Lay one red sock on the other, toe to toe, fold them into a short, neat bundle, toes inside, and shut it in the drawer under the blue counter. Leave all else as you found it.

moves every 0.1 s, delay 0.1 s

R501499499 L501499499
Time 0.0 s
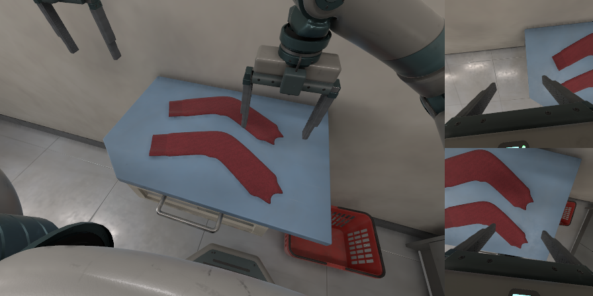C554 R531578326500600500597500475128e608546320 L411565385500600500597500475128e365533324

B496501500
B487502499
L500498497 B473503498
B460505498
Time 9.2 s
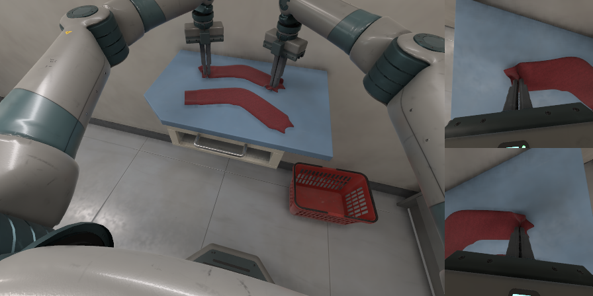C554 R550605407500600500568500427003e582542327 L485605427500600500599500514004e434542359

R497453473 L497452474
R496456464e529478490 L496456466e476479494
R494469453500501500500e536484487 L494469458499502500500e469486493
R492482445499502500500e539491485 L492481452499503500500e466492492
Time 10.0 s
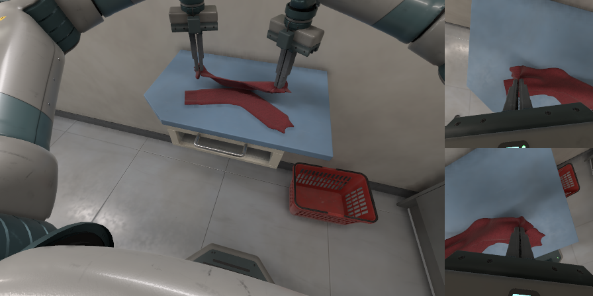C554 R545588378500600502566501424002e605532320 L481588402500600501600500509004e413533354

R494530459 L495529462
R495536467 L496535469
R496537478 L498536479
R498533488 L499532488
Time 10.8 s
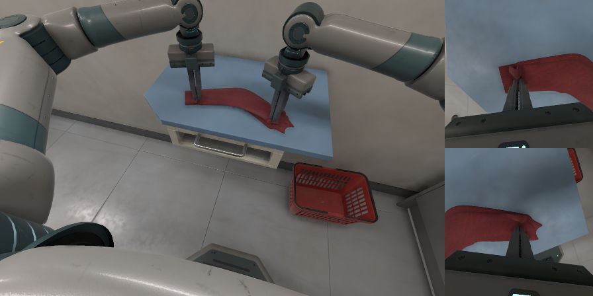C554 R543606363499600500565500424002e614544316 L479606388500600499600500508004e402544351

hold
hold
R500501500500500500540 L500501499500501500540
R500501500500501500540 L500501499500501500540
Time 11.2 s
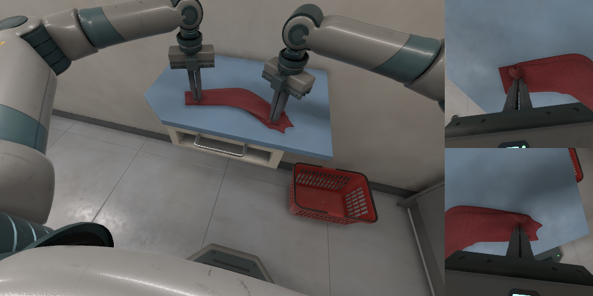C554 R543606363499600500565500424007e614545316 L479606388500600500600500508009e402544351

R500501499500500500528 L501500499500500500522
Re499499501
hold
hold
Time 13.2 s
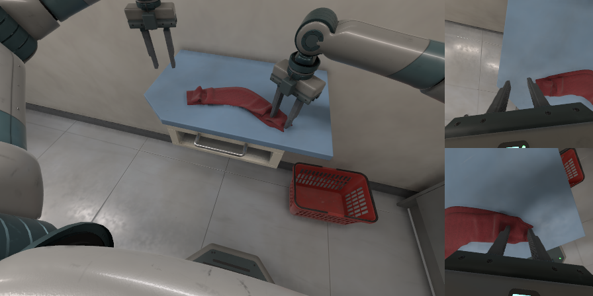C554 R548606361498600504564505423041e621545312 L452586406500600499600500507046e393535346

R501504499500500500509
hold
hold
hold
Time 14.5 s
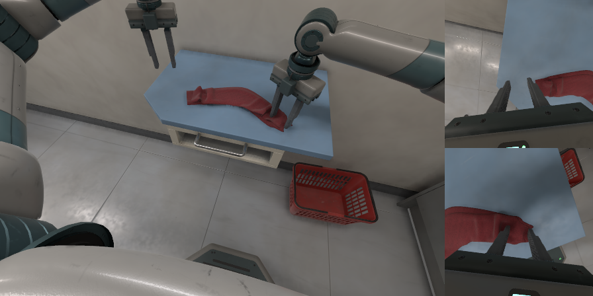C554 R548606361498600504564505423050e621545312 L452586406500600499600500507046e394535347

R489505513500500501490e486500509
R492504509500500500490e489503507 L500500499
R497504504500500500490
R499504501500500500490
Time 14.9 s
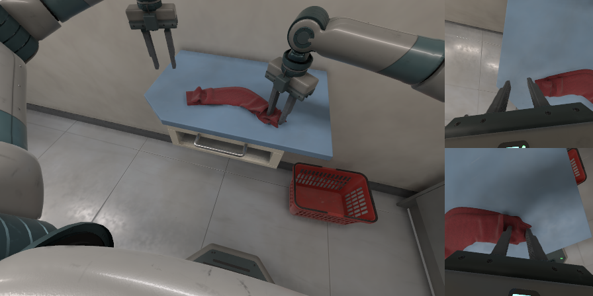C554 R545607365498600504564504423030e617544315 L452587406500600499600500507046e394535347

R500504499500500500490
R500505499500500500490
R501505498500500500490
R501505498500500500490
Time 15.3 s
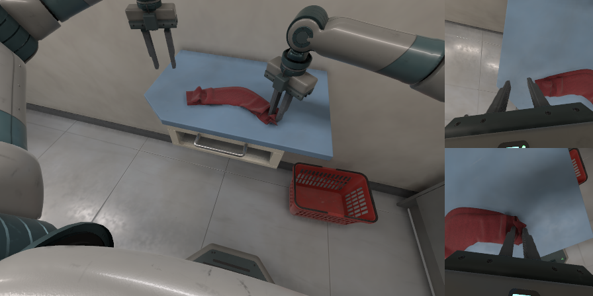C554 R544607365497600504564505423011e616545315 L452586406500600499600500507046e393535346

R502505498499500500494
R501505498499500500495
hold
hold
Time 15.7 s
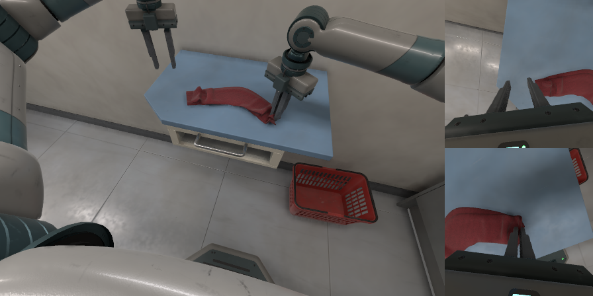C554 R544607365497600504564505423006e617545315 L452586406500600499600500507046e393535346

R500494500498498498500
R497482503496496497490
R491469510496493497500
R484460517497491497500
R477462526499490498500
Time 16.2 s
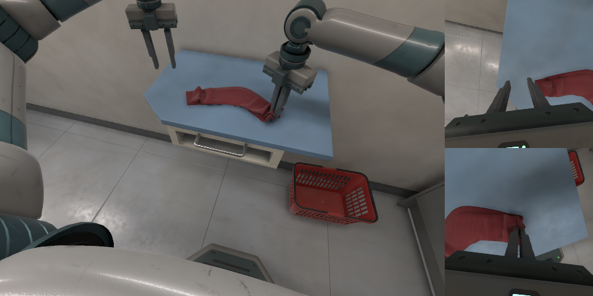C554 R543602366499600501567501426005e613542317 L452587406500600499600500507046e393535346

R472469532499490499500
R467480535500490500500
R463490534501489500500
R459502530502489500500
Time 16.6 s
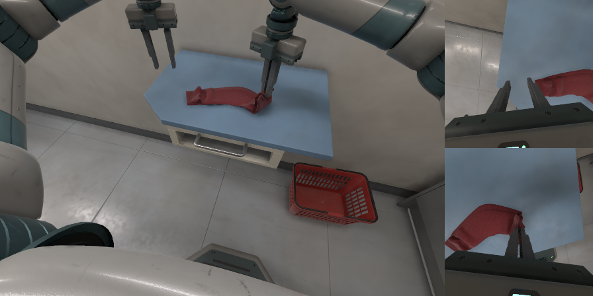C554 R534591377500600498575498434005e598535323 L452586406500600499600500507046e393535346

R458512526501488500500e447504513
R462524521501488500500
R470531516501488500500
R480531510502491500500
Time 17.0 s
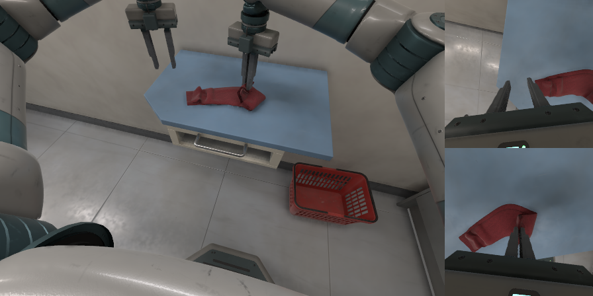C554 R520594386501600498584498445005e580535328 L452587406500600499600500507046e393535346

R490525505501493501500
R496514501
hold
hold
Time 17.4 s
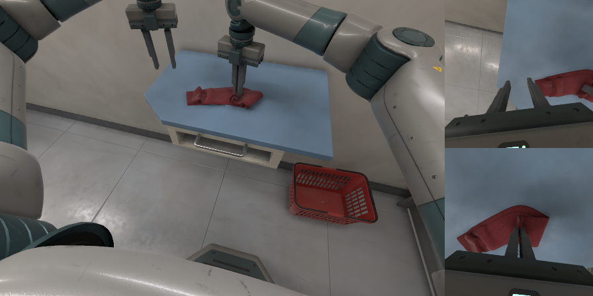C554 R514603389501600499588499453005e574541329 L452587406500600499600500507046e394535346

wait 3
R501500499
hold
R501500499
hold
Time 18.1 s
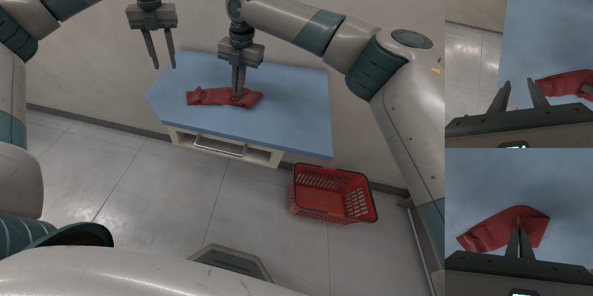C554 R514604390500600499588499453005e574541329 L452587406500600499600500507046e393535346

hold
R501499499501500500521 L501499499500500500504
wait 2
R501499499500500500500
R497499500
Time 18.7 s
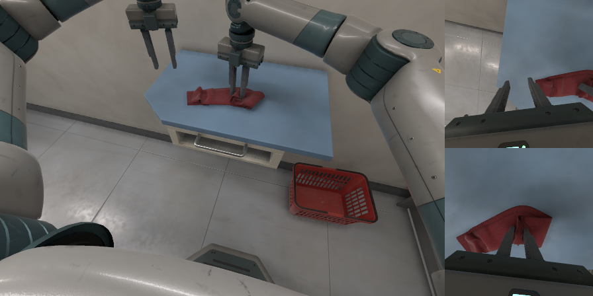C554 R514604390500600500588499453026e574541329 L452587406500600499600500507050e394535346

R490497504
R482494508
R475490512
R478484510
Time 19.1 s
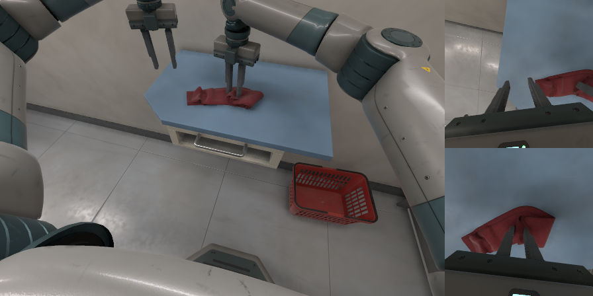C554 R510603392500600499588499453026e570541330 L452587406500600499600500507050e393535346

R489475504
R507469494
R527469483e533482498
R541474475500499500500
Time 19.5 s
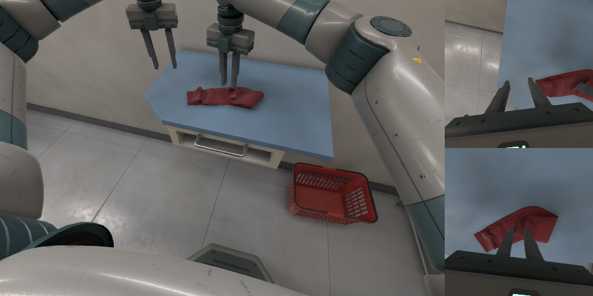C554 R508595393501600499588499453026e563537330 L452587406500600499600500507050e394535346

R547478471500496500500
R546484470500491500500 L504500496
R544489471500486500500 L511502492501500499500
R542494473499482500500 L524505485
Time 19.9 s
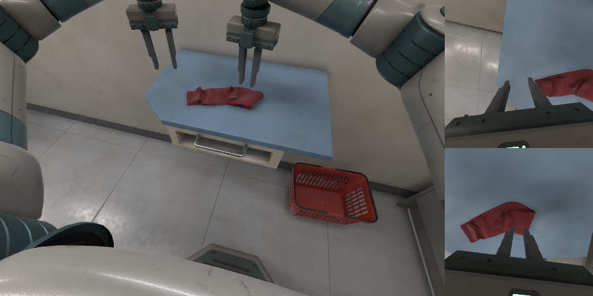C554 R523588384501600500591500459026e582533327 L453587405500600499600500507050e394535346

R541497473499479500500e545503486 L538508478501500498500
R541498474499478500500e544502484 L549511472500500498500
R541498474499478500500e542502483 L553514469500500497500
R540497475499478500500e540504482 L548518472500500497500
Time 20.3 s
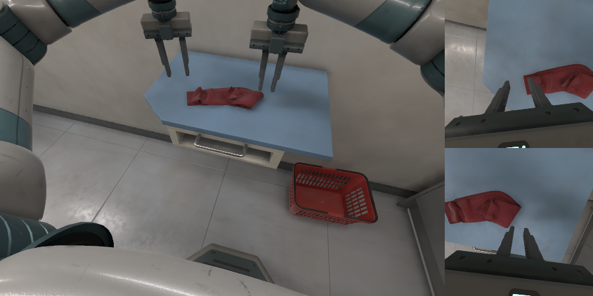C554 R537587375501600501598500482026e600533322 L466591398502600500600498507050e396537348

R539497475499478500500e538503481 L538524478
R539497475499478500500 L523529486500500498500e509514505
R540498474500478500500 L509531492e503513502
R540498474500478500500 L499527497e497512499
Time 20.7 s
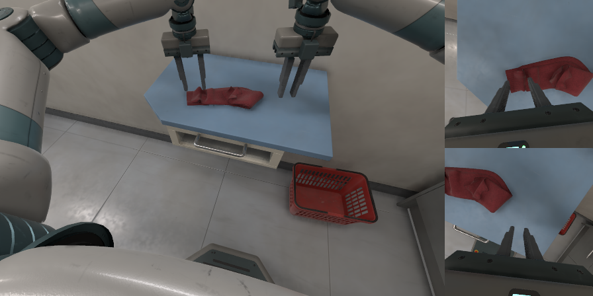C554 R550586367500600500600500509026e614534315 L478599391504600501600496507050e400541350

R540498474500478500500 L495522498
R539497475499479500500 L496514499
R539497476499479500500e532501474 L498508499
R535498478499481500500e528494475 L499504499
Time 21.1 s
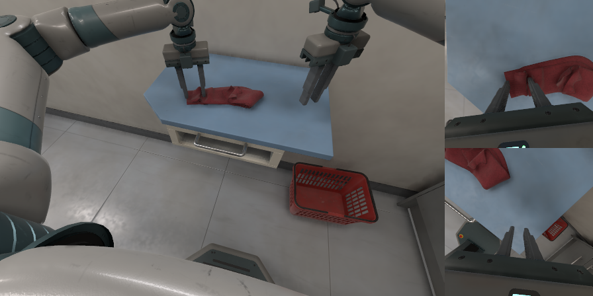C554 R564585358500600501594500535026e627534306 L477606391505600501600495507050e399543350

R528498482500485499500e522488478
R517498488500490499500
R508499494
hold
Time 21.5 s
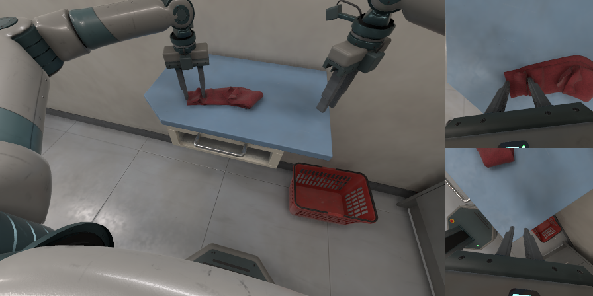C554 R573585353500600501586499551026e636532298 L476607391505600501600495507050e398544350

hold
R500499499
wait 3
R499499500
hold
hold
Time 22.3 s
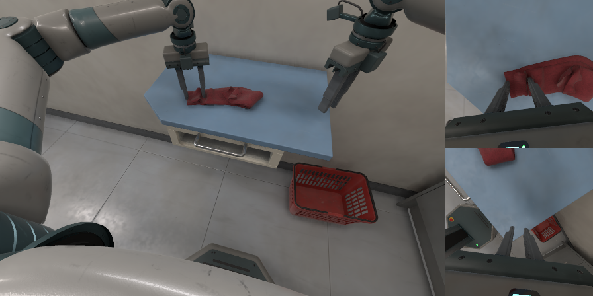C554 R573585353501600501586499551026e636532298 L477607391505600501600495507050e399544350

hold
L508503499500500500460
L516503500500500500460
L518503500500500500460
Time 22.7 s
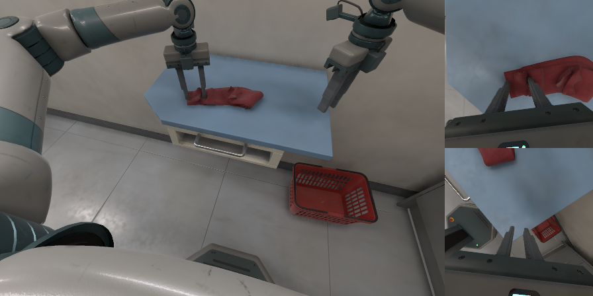C554 R573585353501600501586499551026e636532298 L478607391505600501600495507051e399544350

R501499500 L513503500
L506502499500500499460
L501502499500500499493
L499502499500500500495
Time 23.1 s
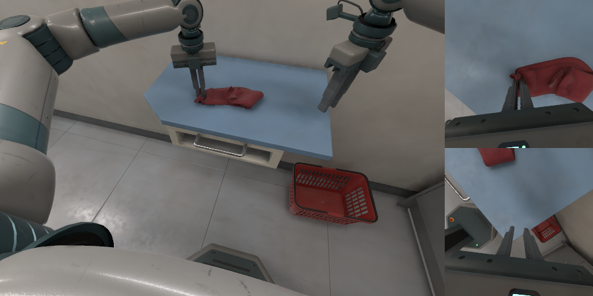C554 R573585353500600501586499551026e636532298 L482607392505600501600495508007e403544352

hold
L500502499
hold
hold
R499499496502496500514 L502492499500502502500
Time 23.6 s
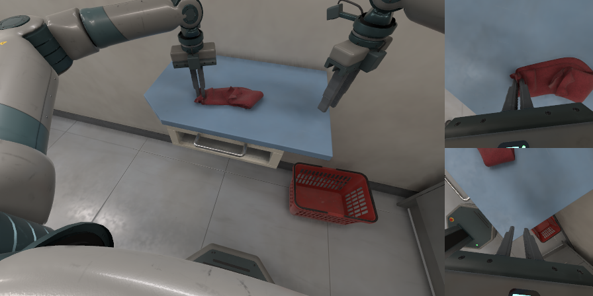C554 R573585353501600501586499551026e636532298 L482607392505600501600495508006e403544352

R497499492503491500500 L505482499499505503500
R496499487506485500500 L512469500499508504500
R495499484507481499500 L519462501500510504500
R495499482508479499500 L529461501500511503500
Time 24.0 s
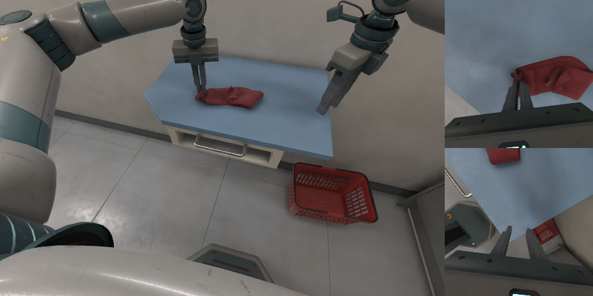C554 R573585351500600504581497558040e638532296 L483602392502600500600498503006e406541353

R495499482508479499500 L536466502500511502500
R494500483508479499500 L542474502500511501500
R494500483508479499500 L545480502501511500500
R493499483508479499500 L546488497501511500500e543491507
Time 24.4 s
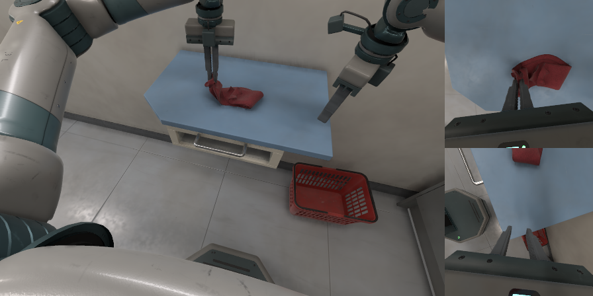C554 R571585345500599514564489576040e642533292 L495590393500600499599500490006e419535357

R493498483508479499500 L546495492501512500500e543494506
R493498483508479499500 L545505486500513500500e537501504
R493499483508480500500 L542514483500514499500
R495499487506484500500 L535524484500514499500
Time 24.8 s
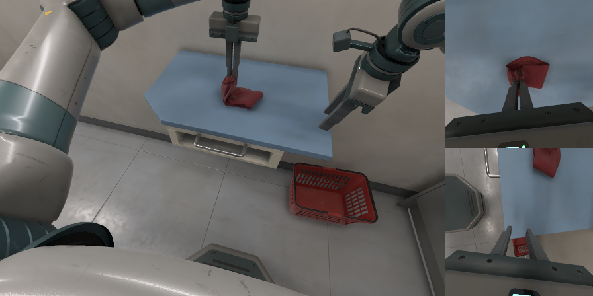C554 R568585340496597523543480588040e646535288 L511588391499600500597501476006e433532359

R496499490504489500500 L528529486500514499500
L518528491500512500500
L510521494500509500500
R498499499 L504512497
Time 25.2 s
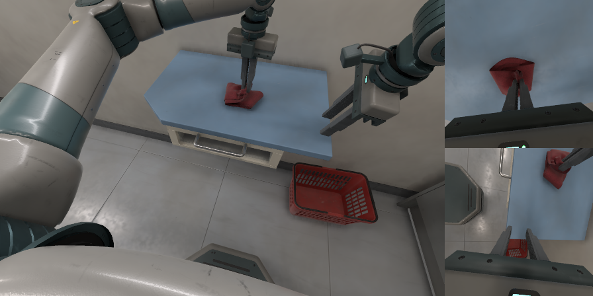C554 R567585336492596529528475592040e648536284 L522597386499600500592500460006e441538360

hold
hold
hold
hold
hold
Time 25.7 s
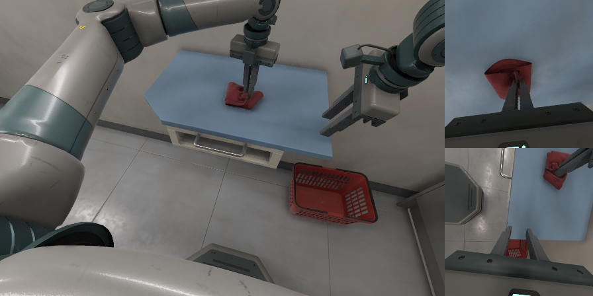C554 R567585336492596528528475593040e648536284 L523600386499600500590500457006e442540360

L498499500
L497499500
hold
hold
hold
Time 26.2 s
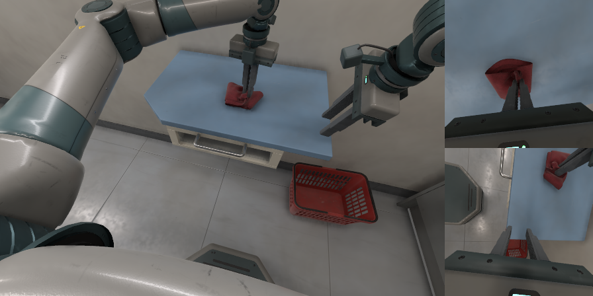C554 R567585336492596528528475593040e648536284 L522600386499600500590500457006e442540360

L499500499500500500522
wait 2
L499499499
L500499498
R497500499 L507498495
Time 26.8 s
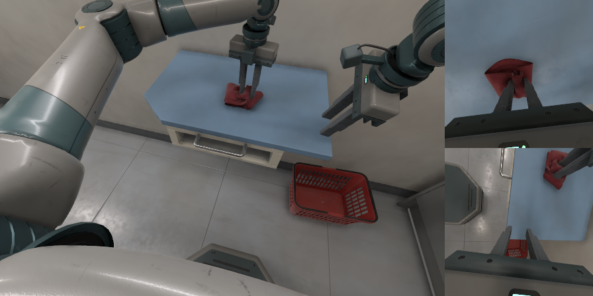C554 R567585336492596528528475593040e648536284 L522600386499600500590500457028e442540360

R495500499 L517497491
R484502498 L528497486
R471504498 L534497483e529497498
R454508497e470496537 L533492482
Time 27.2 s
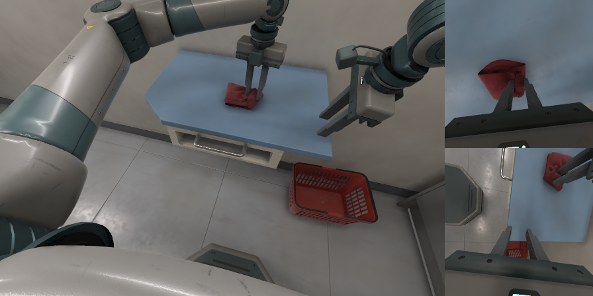C554 R564585336492596528528475593040e647536285 L529600383499600499590500457028e446540360

R442510496 L527485485500501499500
R436510495 L515479492501505499500
R434511495 L502478498500509499500
R434511495500499500500 L491482504500515500500
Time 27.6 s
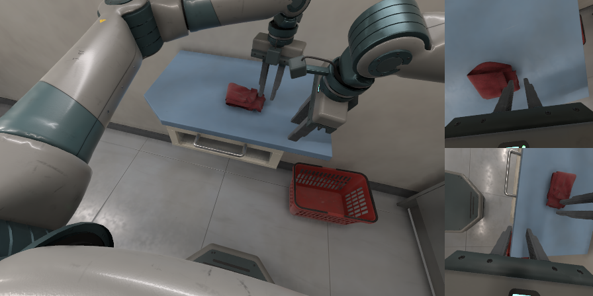C554 R545589335493596528528475592040e634534300 L537595379500600500589500454028e455536359

R433511496 L485488508500519500500
R434511495 L482493510500521500500
R435512496 L481495510500522500500
R439514497 L480495510500522500500
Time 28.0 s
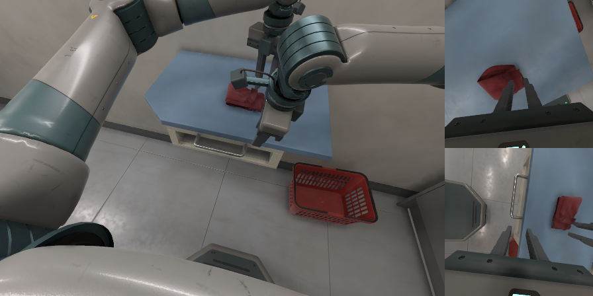C554 R522593334493596528528475593040e614535316 L533591381500600500576500436028e452534359

R445519499 L480496510500522500500
R459529503 L480496510500522500500
R474539508 L481496510500522500500
R487546511 L482495510501521500500
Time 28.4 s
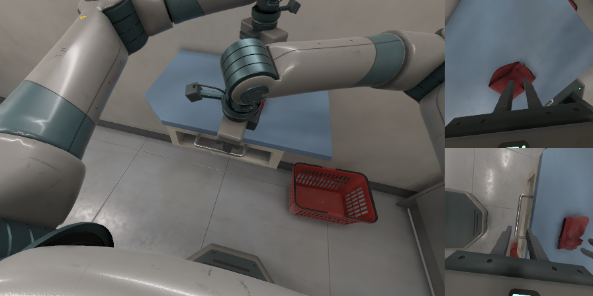C554 R505601334493596528528475593040e594538325 L526590385500600499556500417028e447535359

R494546513 L484495509501520500500
R497542512 L487496507501516500500
R498537511 L490497504500512500500
R498529508501500500500 L495498502500507500500
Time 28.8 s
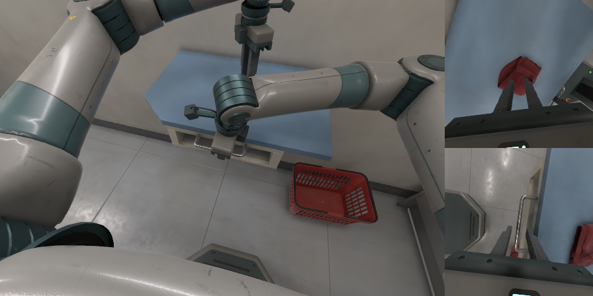C554 R502617338493596528528475593040e591550326 L521589389500600500536500407028e442535359

R499520505 L498499500
R499510503
hold
hold
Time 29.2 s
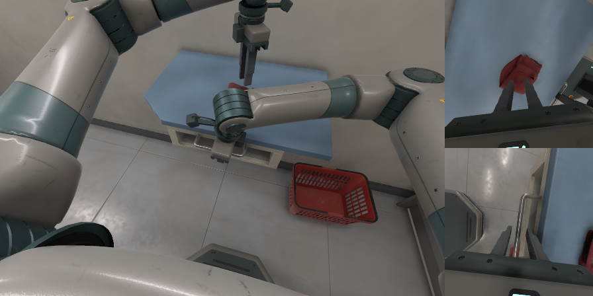C554 R501624341493596528528474593040e590556325 L520589389500600500532500405028e441535359

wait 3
R501499499
R502499498 L502498499
Le504498500
hold
L500499498
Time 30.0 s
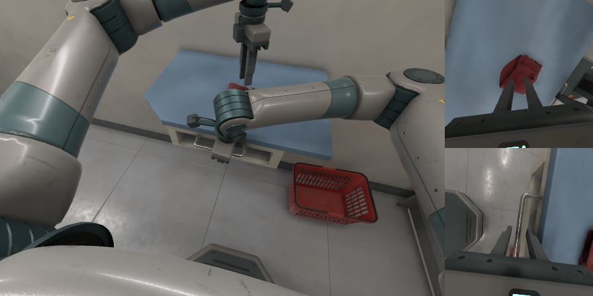C554 R502624340493596529528474593040e591556325 L520589389500600500532500405028e441535359

hold
hold
R500498499500500500460 L500501499500506500540
R500498498 L501502499500512500540
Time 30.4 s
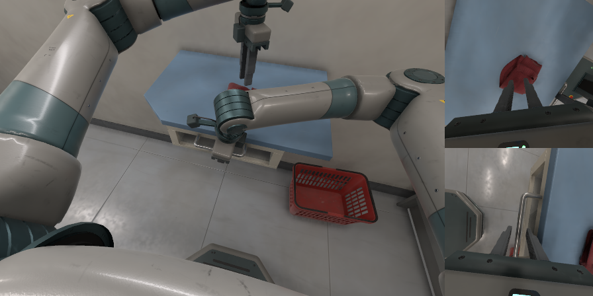C554 R502624340493596529528474593040e591556325 L520589389500600500532500405028e441534359

R500498497 L500503499500518500540
R500498498 L500503499500520500540
L500503499500521500540
R499499497 L500503499500521500526
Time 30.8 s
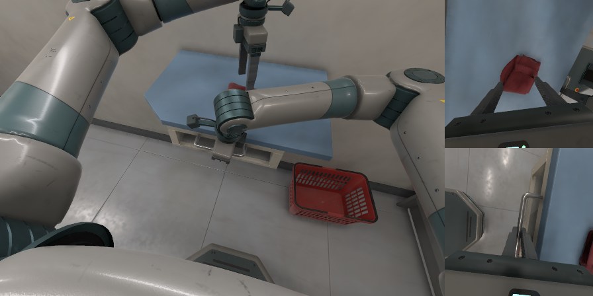C554 R502624340493596528526474593012e591556325 L520590389500600500515500401102e441535359

R498499492 L500503499500521500500
R496499484e495500501 L500503499500521500500e503501500
R492499472e491500503 L500503499500521500500
R489499461 L500503499501521500500
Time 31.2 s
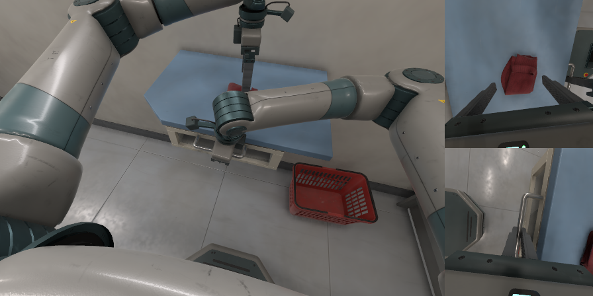C554 R501624338493596528526474593012e590556325 L520591389500600499489499401128e441537359

R487499452 L500504498501521500500
R486499448 L500506498501519500500
R485499447 L500512499500515500500
R485500446 L500519499500511500500
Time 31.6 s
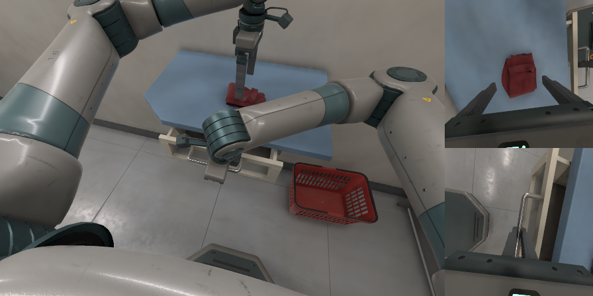C554 R497624324493595529526474593012e583556327 L520593389500600500465500406128e441537359

R485500446 L500526499
R485500447 L500527499
R486500451e459495504 L500524499
R488500457e461488503 L500518499
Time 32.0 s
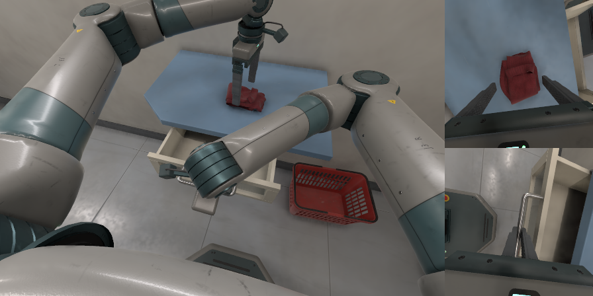C554 R492624306493595529526474593012e570559329 L520601389500600500456500410128e440542360

R491500467e470488502 L501512499
R493500476e479498500 L501508499
L501503499
hold
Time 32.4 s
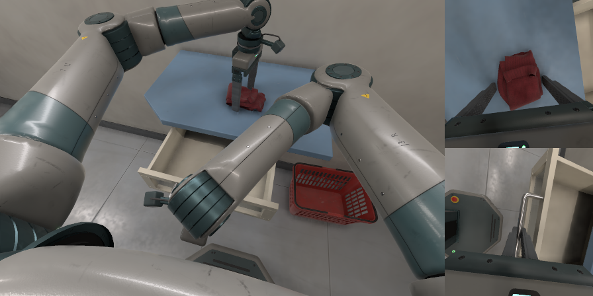C554 R489624294493595529526474593012e557556330 L520607389500600500456500410128e441545360

hold
hold
L500499499500500500460
L500499499500500500460
L500499499500500500460
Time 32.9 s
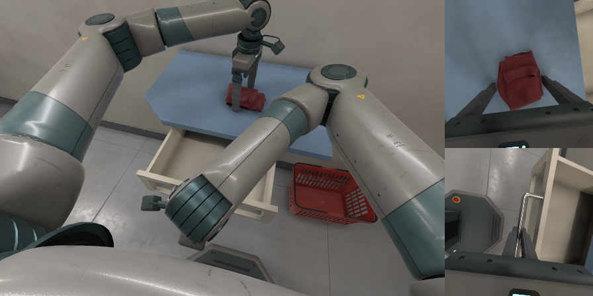C554 R489624293493596529526474593012e556556330 L520607389500600500456500410113e440546360

L500499498500500500460
L500498498500500500490
L500498499500500500490
L501499499500500500490
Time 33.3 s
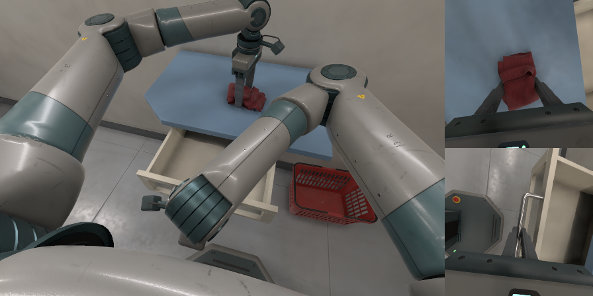C554 R489624293493596529526474593012e556556330 L520607389500600500456500410078e440546360

L501499499500500500490
L501499499500500501490
L500499499500500501490
L500499499500500500490
